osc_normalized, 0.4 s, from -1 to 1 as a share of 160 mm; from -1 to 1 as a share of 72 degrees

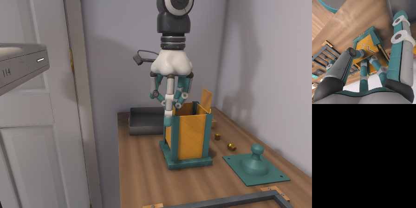R 504 14 157, 0 0 -100, 100 0 0, 0, tips 0 -7 145, 97 -31 142, 6 7 147, -5 6 148, -92 -30 144. Base. Camera 369 -463 342, 19 92 -34, 98 -19 1

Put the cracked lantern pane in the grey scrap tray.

[-0.002, -0.004, 0.414, 0.000, 0.000, 0.000, 0.93, 0.000, 0.000, 0.000, -0.023, 0.010, 0.010, -0.002, 0.000, 0.006, 0.002, -0.005, -0.006, 0.007, 0.008, 0.002, 0.000, 0.000, 0.000]
